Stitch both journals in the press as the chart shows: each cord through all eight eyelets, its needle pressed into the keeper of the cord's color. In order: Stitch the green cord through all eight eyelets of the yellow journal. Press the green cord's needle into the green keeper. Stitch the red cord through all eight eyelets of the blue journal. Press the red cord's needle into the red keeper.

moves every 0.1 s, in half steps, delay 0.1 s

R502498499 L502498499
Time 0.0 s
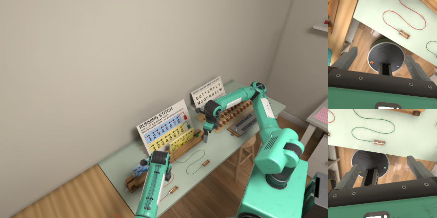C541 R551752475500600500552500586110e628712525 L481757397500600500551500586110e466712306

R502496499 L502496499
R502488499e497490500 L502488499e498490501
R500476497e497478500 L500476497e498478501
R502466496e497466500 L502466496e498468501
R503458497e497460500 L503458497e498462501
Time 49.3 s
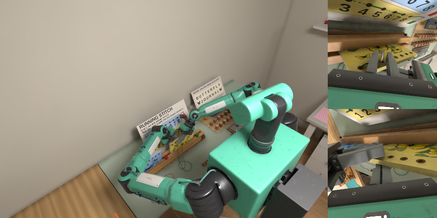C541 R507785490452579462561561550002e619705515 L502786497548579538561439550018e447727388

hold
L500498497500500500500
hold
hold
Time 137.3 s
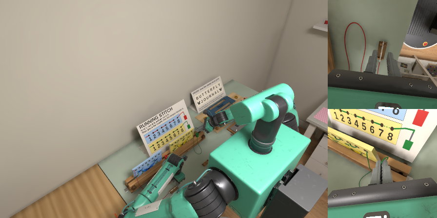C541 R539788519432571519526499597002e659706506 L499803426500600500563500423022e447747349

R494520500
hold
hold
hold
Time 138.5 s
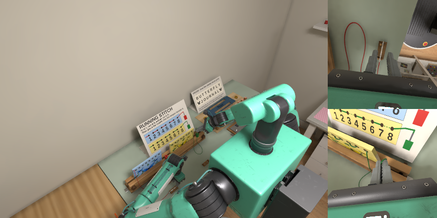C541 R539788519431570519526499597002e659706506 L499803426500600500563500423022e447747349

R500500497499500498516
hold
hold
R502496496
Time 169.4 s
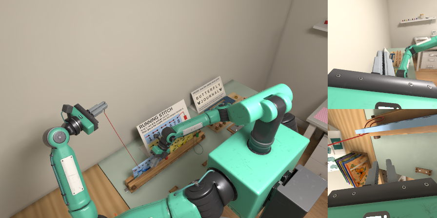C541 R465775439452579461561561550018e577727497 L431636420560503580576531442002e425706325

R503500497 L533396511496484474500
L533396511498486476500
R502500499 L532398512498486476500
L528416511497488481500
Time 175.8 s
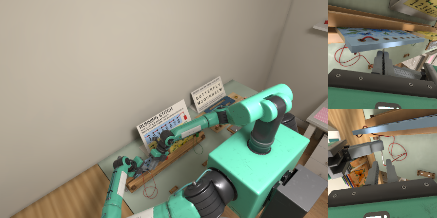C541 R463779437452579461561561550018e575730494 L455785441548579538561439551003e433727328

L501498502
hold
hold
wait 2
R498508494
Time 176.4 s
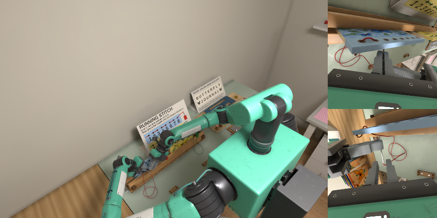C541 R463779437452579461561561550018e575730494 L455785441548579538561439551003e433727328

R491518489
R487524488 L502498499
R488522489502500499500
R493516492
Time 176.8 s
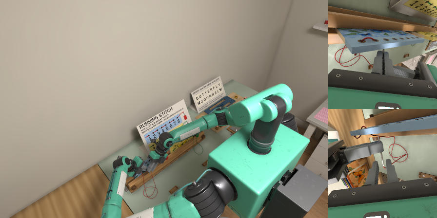C541 R460782435452579461561561550018e573731492 L455785441548579538561439551003e433727328

R498508494
hold
hold
R503498500500500500482
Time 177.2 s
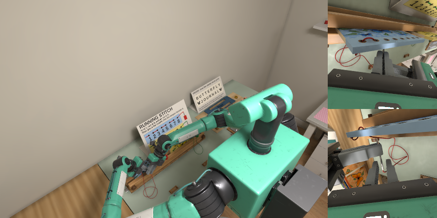C541 R459785434453580462561561551018e571732490 L455785441548579538561439551003e433727328

hold
hold
hold
L503498500500500500515
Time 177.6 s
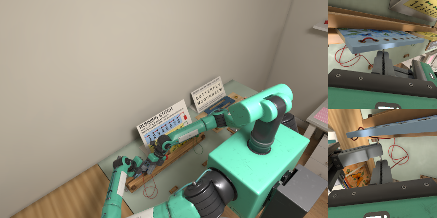C541 R459785434453580462561561551002e571732490 L455785441548579538561439551003e433727328

hold
hold
hold
hold
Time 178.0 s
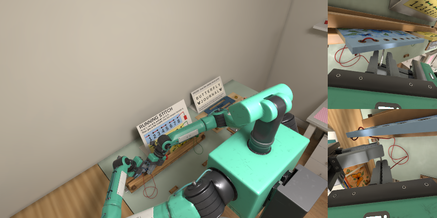C541 R459785434453580462561561551002e571732490 L455785441548579538561439551018e433727328

hold
R501496502 L496486493
L488470486e492480491
R500496503 L473452481e487470485
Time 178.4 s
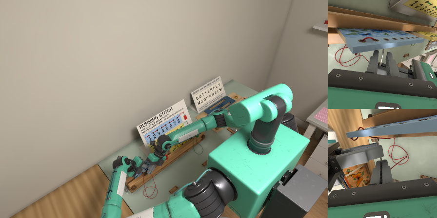C541 R459785434453580462561561551003e571732490 L454784440548579538560439551018e433727327

R497496508 L459442483501502502500
R489496518 L451458513
R481496524 L451486547
R478500530 L477518556
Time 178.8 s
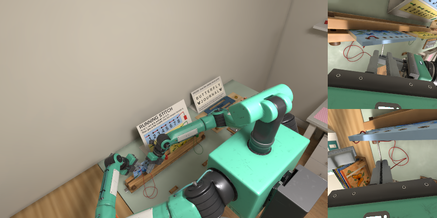C541 R457784436453580462561561551003e570732490 L445775439547579539561439550018e430721326

R476500531 L508538546
R481498524 L525544532
R489496515 L527536519
R494496511 L520524511
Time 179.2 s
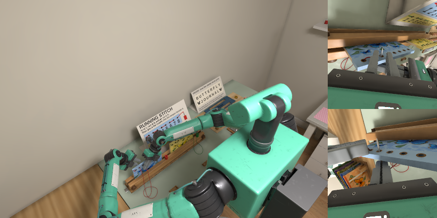C541 R452785443453580461561561550003e567730489 L444781449548579538561439550018e432726336

R497496505 L511512506
R500498503
hold
hold
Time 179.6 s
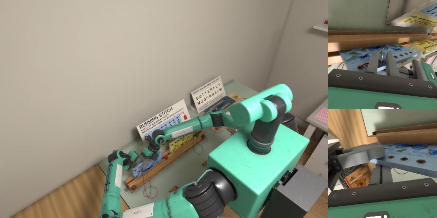C541 R450785444453580461561561551003e566730489 L447785451548579538561439550018e433728338

L504498499500500500482
hold
hold
hold
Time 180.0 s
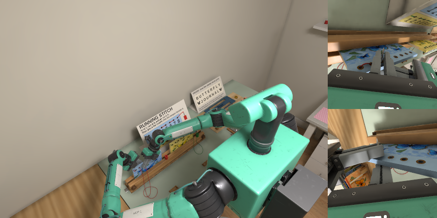C541 R450785444453580462561561551003e566730489 L447785451548579538561439550003e433728338

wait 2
R503498500498500501515
hold
R504498499500500500500
hold
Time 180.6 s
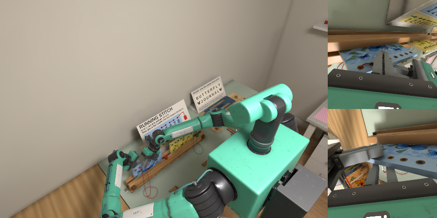C541 R450785444453579461561561550018e566730489 L447785451548579538561439550002e433728338

R507492502 L497498505
R511482506 L486498517
R517470514 L473494533
R527458522 L462490548501500502500e501494557
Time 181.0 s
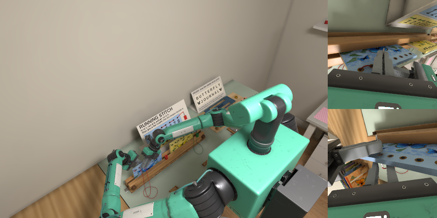C541 R451783445453579461561561550018e567730490 L445785453548579538561439550002e433729340

R527458525 L458466549510502505500
R520466523 L460430540522504510500
R510472521 L461406523527504513500
R503478521 L460396508527504513500
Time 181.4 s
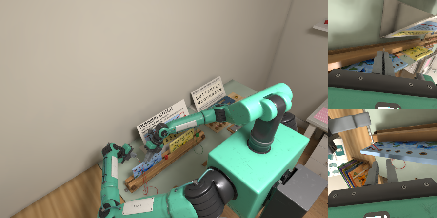C541 R456775450453579461561561550018e572726495 L436778463546577544564437544003e432726348

R500486521 L461396497526506512500
R496494522 L465398488525506510500e484468469
R493498522 L467400481523504509500
R493500522 L465396475525504510500
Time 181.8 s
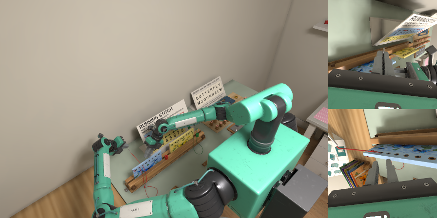C541 R455772455453579461561561550018e572724496 L427756463541571557571436529003e429720342

R493500522 L467396473525506510500
R491500521 L467398473523506509500
R491500523 L466398476523504509500
R491500523 L468398478522504510500
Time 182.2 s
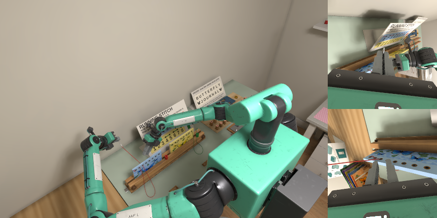C541 R453773460453579461561561550018e571724496 L419733457539563568577437514003e427714333

R491500523 L470396478523506512500e494474484
R493500522 L475394477525506510500e494474487
R493500522 L480394477525504510500
R491500523 L486390481525504510500
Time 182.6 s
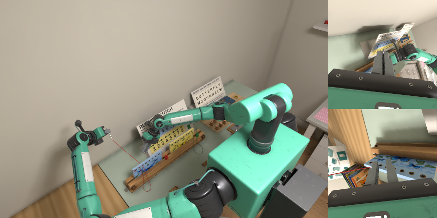C541 R450773465453579461561561550018e569723495 L411711453537552577582442500003e425709328

R490500522 L490388485525506510500
R492500518 L495390488525506510500
R495500512 L502386490525504510500e494480508
R500500506 L511386491525504510500e494480511
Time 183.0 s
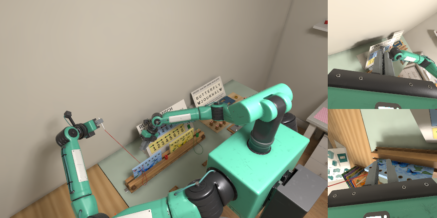C541 R448774470453579461561561550018e567722494 L408687449536540584586450487003e424705327

R503500500 L518386493525506510500e493480519
L523386496525506510500
R502500499 L527390501525504510500
R500500500 L532392504525504510500
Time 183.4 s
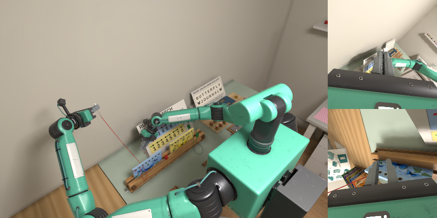C541 R447774471453579461561561550018e567723494 L410662448537527589588460475003e423700330

R502500499 L539392506522504510500
L542394506522504510500e493472538
R502500499 L545392506523504509500
R502500499 L544392505523504509500
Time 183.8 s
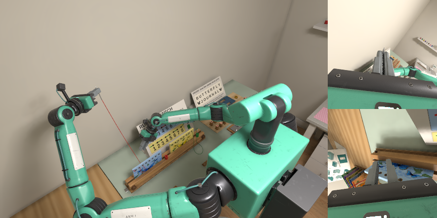C541 R447775470453579461561561550018e566723493 L417639449539514591590472466003e422695337

L544396505522506510500
R503500500 L542400506522504510500
R502500499 L536414506519504507500e500470540
L528438502514502504500
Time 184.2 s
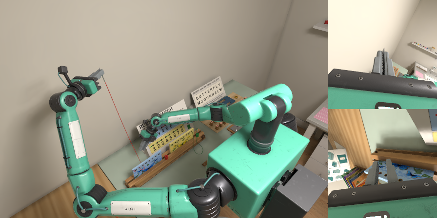C541 R447775470453579461561561550018e566723493 L426616450541502591590485459003e421689346

L517464498508500503500
hold
hold
hold
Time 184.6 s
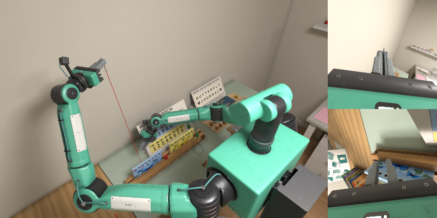C541 R447775470453579461561561550018e566723493 L429608451542496591590490458003e421685350

L506498500
hold
hold
L507498499
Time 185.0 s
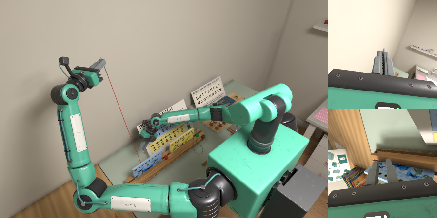C541 R447775470453579461561561550018e566723493 L429608451542496591590490458003e421685350

L507498499
hold
hold
hold
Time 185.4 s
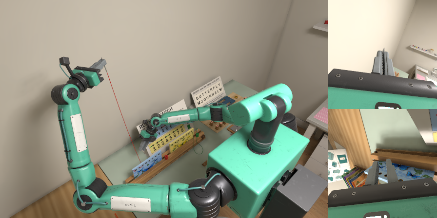C541 R447775470453579461561561550018e566723493 L430608451542496591590490458003e421685349

hold
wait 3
L506500500
L507514502502504506500
L510534502503508513500
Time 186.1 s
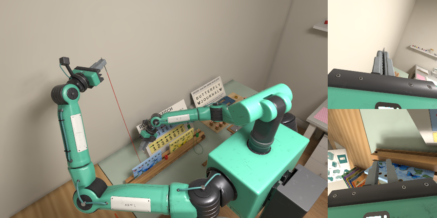C541 R447775470453579461561561550018e566723493 L430608451542496591590490458003e421686349

L511564506504514520500
L513588510505518527500
L513598510506518532500e508554506
L516598510506518532500e510550505
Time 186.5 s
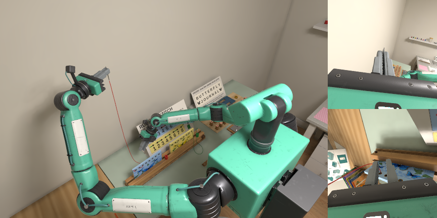C541 R447775470453579461561561550018e566723493 L431622452551500586586505449003e422694351

L517600507506520532500e511548509
L515600508506520532500e512546511
L513602510507520533500e512542511
L513602510507520533500e511536509
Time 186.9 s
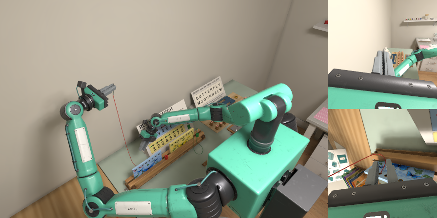C541 R447775470453579461561561550018e566723493 L434644454562509578574527438003e424705351

L513602510506520532500
L514602507506520532500
L512602505507520533500
L512602505507518533500
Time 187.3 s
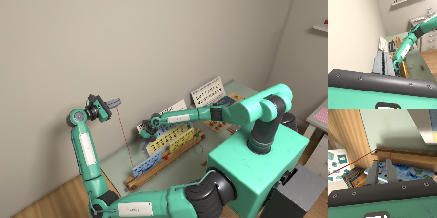C541 R447775470453579461561561550018e566723493 L436667456570520569555547431003e427714352

L511602504506518532500e510524499
L510602502505518533500
L508602501506520534500
L510602499506520532500
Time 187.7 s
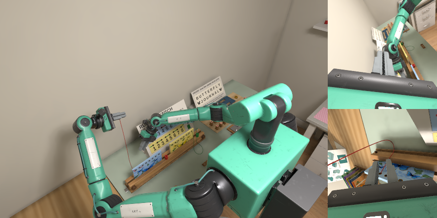C541 R447775470453579461561561550018e566723493 L437690457572534560531562428003e430720351

L510604499506518532500
L509606498507518533500e510522494
L509602495507520533500e509518492
L508602493507518533500e509520492
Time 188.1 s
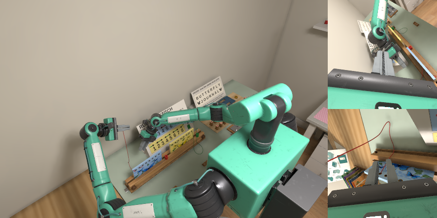C541 R447775470453579461561561550018e566723493 L439714457571548551504570429003e432726350

L508604493507518533500e510522494
L506604492506520532500e512522492
L506602492506518532500e512520492
L506604492507518533500
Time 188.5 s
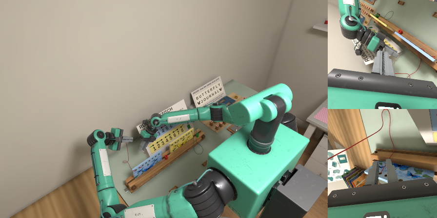C541 R447775470453579461561561550018e566723493 L440737455565562544476572435003e435731347

L503602492507518533500
L505602493506518532500
R502500499 L514600498505516527500
R500504497 L522596504505512522500
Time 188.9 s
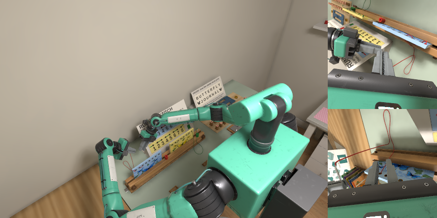C541 R447775470453579461561561550018e566723493 L440761453554574540450566444003e438736344

R498508494 L533584514505508515500
R496510493 L541574517501504507500
R496510493 L537552518
R499506496 L527534513
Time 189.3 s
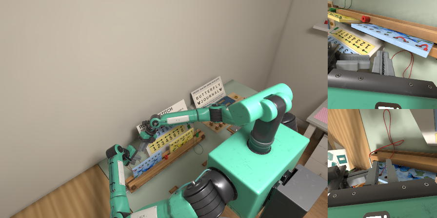C541 R445777469453579461561561550018e565724491 L447780456548579538439562450003e443743344

R500502497 L517514507
hold
hold
R504496499
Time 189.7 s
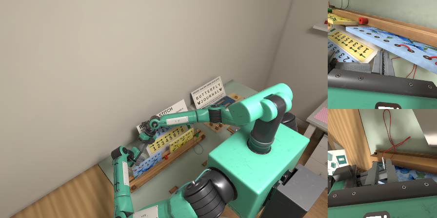C541 R445779469453579461561561550018e564724490 L450785458548579538439561450003e445745346

hold
hold
L500498500
L499498498
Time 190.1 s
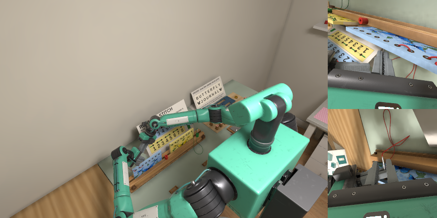C541 R445779469453579461561561550018e564724490 L450785458548579538439561450003e444745346

hold
hold
hold
hold
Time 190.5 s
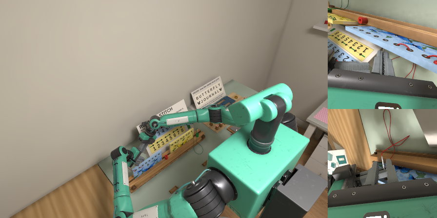C541 R445778469453579461561561550018e564724490 L450785457548579538439561450003e444745346

hold
R498508494498502501500
R495516488
R491522484500502500500
R490522485500502500500
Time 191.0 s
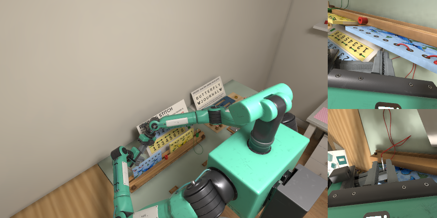C541 R444781467452579461562562549018e563725489 L450785457548579538439561450003e444745346

R492516488
R499508496500502500500
hold
hold
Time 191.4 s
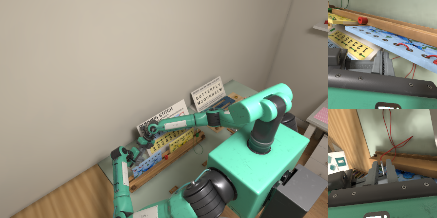C541 R442785465452579461562562548018e561727486 L450785457548579538439561450003e444745346

hold
R502496499500500500482
hold
R504498499
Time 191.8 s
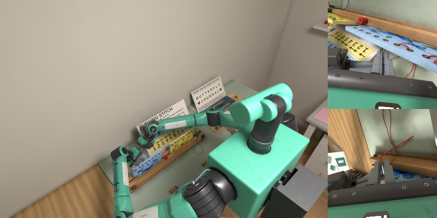C541 R442785465452579461562561548003e561727486 L450785457548579538439561450003e444745346

hold
L503498500501498502515
hold
L502496499500500500500
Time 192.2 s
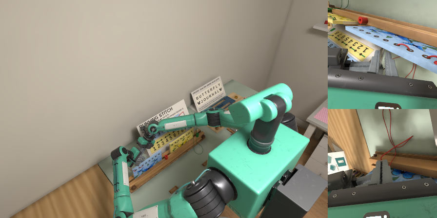C541 R442785465452579461562562548002e561727486 L450785458548579539439562450018e444745346

hold
L503498500
hold
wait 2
L496486493
